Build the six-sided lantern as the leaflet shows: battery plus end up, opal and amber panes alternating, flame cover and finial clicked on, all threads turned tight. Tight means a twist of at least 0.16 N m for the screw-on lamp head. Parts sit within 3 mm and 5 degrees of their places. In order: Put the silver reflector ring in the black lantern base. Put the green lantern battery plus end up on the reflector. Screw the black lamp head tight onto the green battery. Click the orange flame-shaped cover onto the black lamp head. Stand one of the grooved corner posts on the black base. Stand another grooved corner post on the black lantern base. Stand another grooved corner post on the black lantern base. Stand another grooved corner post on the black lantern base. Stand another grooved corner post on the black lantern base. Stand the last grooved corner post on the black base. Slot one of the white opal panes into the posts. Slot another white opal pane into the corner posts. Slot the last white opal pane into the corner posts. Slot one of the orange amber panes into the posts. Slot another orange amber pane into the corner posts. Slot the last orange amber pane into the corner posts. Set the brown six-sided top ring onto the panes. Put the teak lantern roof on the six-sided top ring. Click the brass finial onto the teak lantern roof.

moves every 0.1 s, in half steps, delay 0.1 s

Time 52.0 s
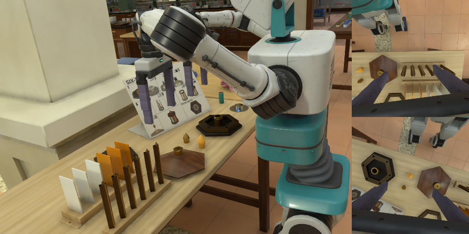C522 R511603571500600500456500410128e569547618 L480590485500600500456500410128e500522413

hold
B499500497
B497500489
B494500477
B491500465
R503500501 B488501455
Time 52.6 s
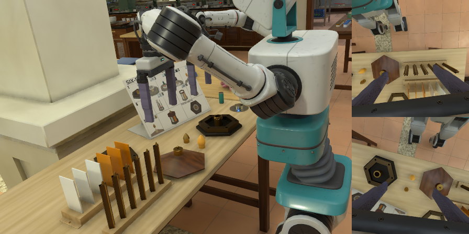C522 R518603575500600500450500413128e579547618 L482590491500600500450500413128e497522418

R503500501 L501500502 B485501447
L501500502 B483501439
B482501432
R501500502 B481501427
B480501424
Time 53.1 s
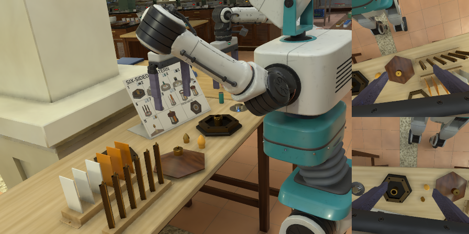C522 R547603584500600500431500428128e616547612 L492590512500600500431500427128e489522437

B479501423
B479502423
L500500500 B480502425
B481501428
R500500500 B482501434
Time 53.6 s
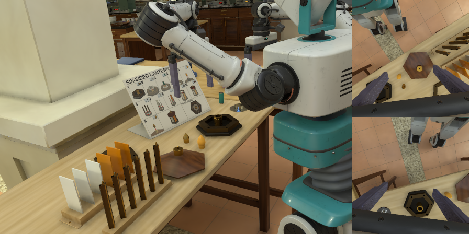C522 R584603586500600500413500450128e658547593 L511590533500600500413500450128e487522462

B484501441
B486501449
R497500499 L497500499 B489500459
B492500470
R498500501 B495500480
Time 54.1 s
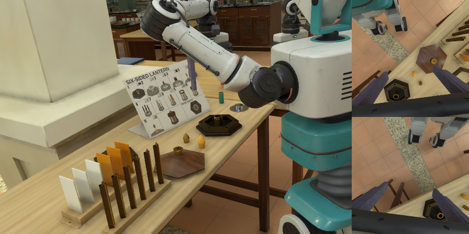C522 R607603582500600500406500467128e681547576 L525590543500600500406500466128e489522477

hold
R497500499 L497500499 B505500498
B517500500
R497502504 B530500499
L498504505 B541500499
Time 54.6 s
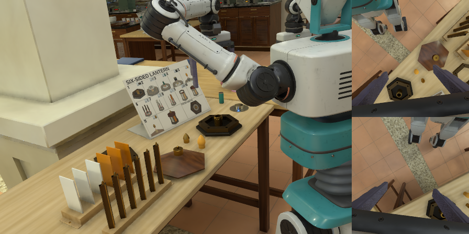C522 R607602587500600500405500468128e680547580 L524590549500600500405500468128e487522484

B550500498
B557500498
B561500497
B563500497
B562500498
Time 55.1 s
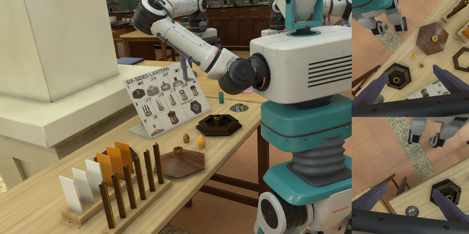C522 R597603617500600500405500469128e671547609 L514590580500600500405500469128e477522515

B559500498
B552500498
B544500498
B533500499
B521500499
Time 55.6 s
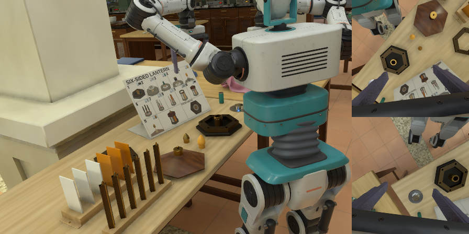C522 R590603643500600500405500470128e663547634 L507590606500600500405500469128e468522541

B509500500
B502500506
B502500517
B504500531
B507500543
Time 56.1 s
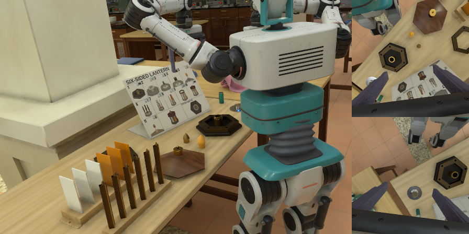C522 R584603646500600500406500465128e658547640 L502590605500600500406500465128e467522538

R498500501 L497500499 B509500554
B510500562
R497500499 B510501569
B511501573
B511501575
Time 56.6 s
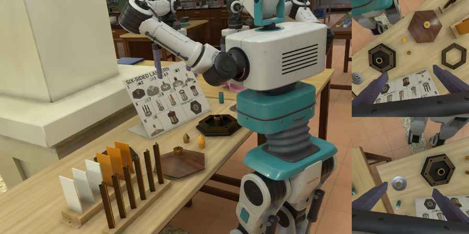C522 R555603646500600500417500444128e628547659 L486590587500600500418500443128e468522514

B511500574
B510500571
B509501565
B508501557
B507500547
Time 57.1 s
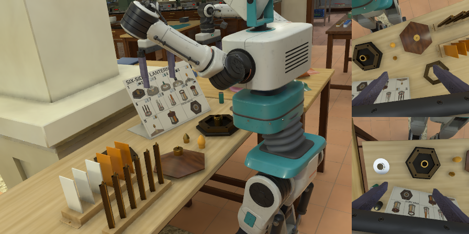C522 R525603638500600500434500424128e592547670 L474590564500600500435500424128e475522488

B505500536
B503500523
R503500501 L501500502 B502500510
hold
R502500504
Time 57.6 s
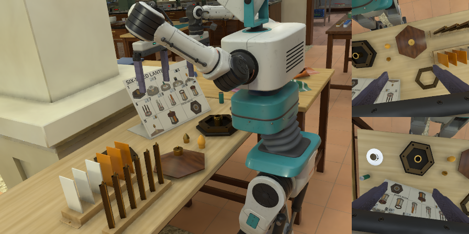C522 R517603635500600500440500420128e582547671 L471590557500600500441500419128e478522482

hold
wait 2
R500500500
hold
hold
R514514511500500500460
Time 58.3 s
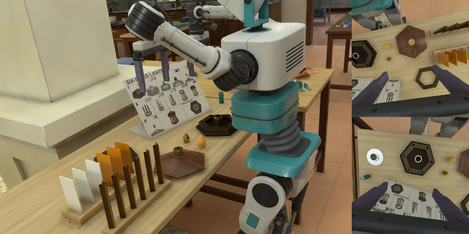C522 R517603635500600500440500420128e582547671 L471590557500600500441500419128e478522482

R531532523500500500460
R554554539500500500460
R570570551
R580578557500500500460
R584582560500500500478
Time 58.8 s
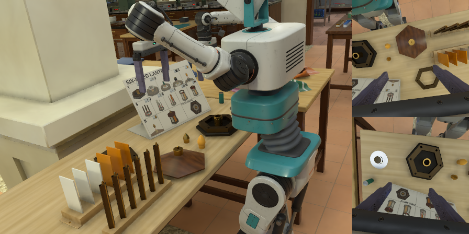C522 R530616645500600500440500420088e601557678 L471590557500600500441500419128e478522482

R584584560e604542504
R584584560e606534494
R581584559
R580584557
R577586555
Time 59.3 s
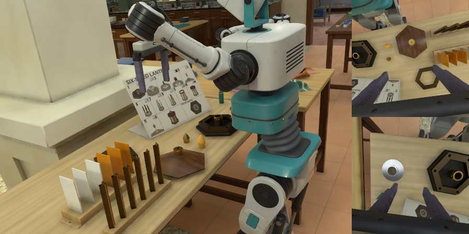C522 R553639661499600500440499420072e629568675 L471590557500600500441500419128e478522482

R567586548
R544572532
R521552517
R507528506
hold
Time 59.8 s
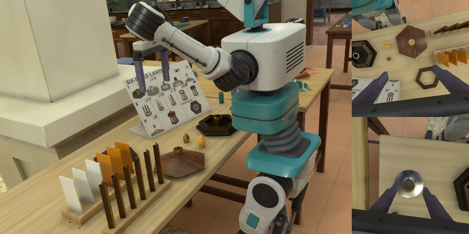C522 R565658670500600500440500420072e638572672 L471590557500600500441500419128e478522482

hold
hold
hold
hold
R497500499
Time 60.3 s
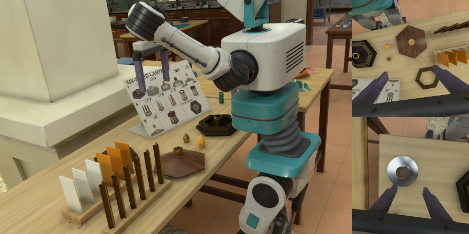C522 R565658670500600500440500420072e638572672 L471590557500600500441500419128e478522482

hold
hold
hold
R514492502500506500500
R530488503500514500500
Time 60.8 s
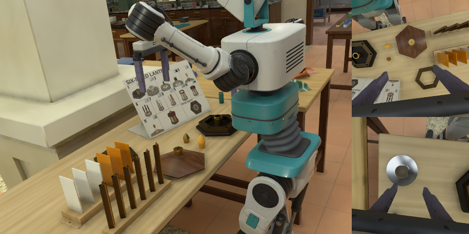C522 R566657670500600500439500421072e639572672 L471590557500600500441500419128e478522482

R549496501500526500500
R562510500500536500500
R548526499499530498500
R525538501499516498500
R509538500500506500500
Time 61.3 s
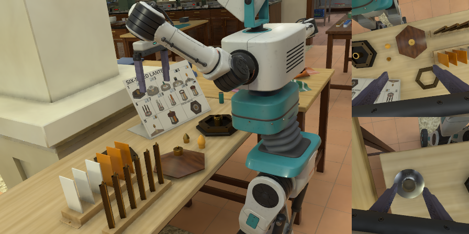C522 R578661670500600500422500437072e649572666 L471590557500600500441500419128e478522482

R504530500500502500500
R500516500
R500506500
hold
hold
R500500500500500500464
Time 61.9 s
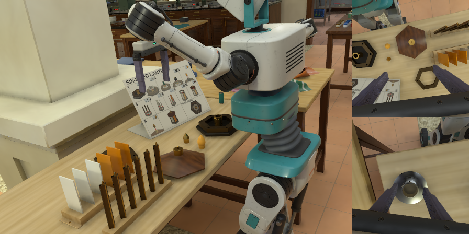C522 R578666670500600500422500438072e649572666 L471590557500600500441500419128e478522482

hold
hold
hold
hold
hold
hold
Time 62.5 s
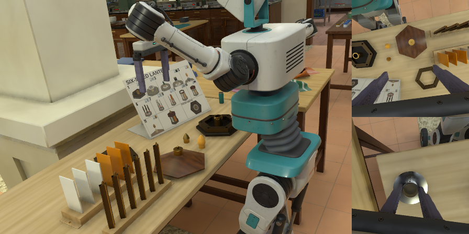C522 R578666670500600500422500438045e649572666 L471590557500600500441500419128e478522482

hold
R499482498
R495462494
R477450475
R460446453
R443450432500498500500
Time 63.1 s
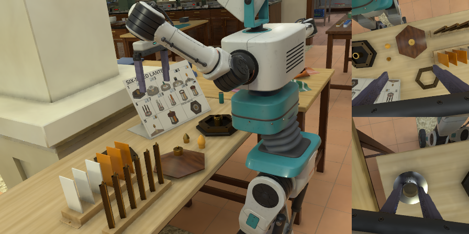C522 R574656665500600500422500438045e647572668 L471590557500600500441500419128e478522482

R432456417e420492542
R425462411e397488544
R424466410e382484536
R423470408498498501500e372484529
R425472407e364484516
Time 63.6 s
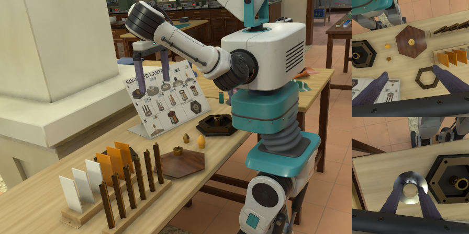C522 R554646641500600501423501437045e618568678 L471590557500600500441500419128e478522482

R423478408498498501500
R424484410
R431498415498498501500
R443514430
R462524456
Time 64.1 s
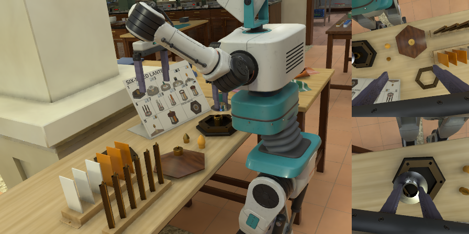C522 R535644618501600501424501436045e582567675 L471590557500600500441500419128e478522482

R482528480
R495520494
R499508498
R500502500
hold
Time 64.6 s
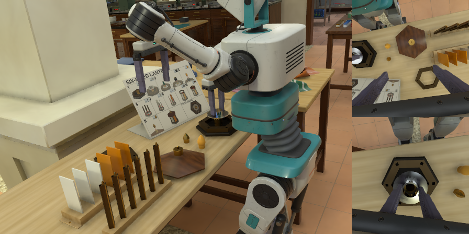C522 R532648615500600500424500436045e578570674 L471590557500600500441500419128e478523482

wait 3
R500500500
R500504500
R501508502
R501510502
R500510500
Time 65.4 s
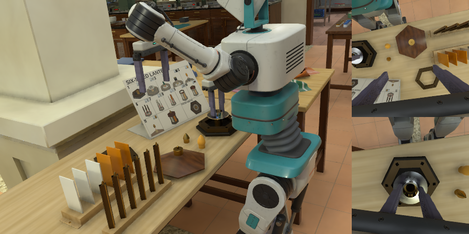C522 R532649616500600500424500436045e579571674 L471590557500600500441500419128e478523482

R500510500
R500510500
R500510500
R500512500
R500512500
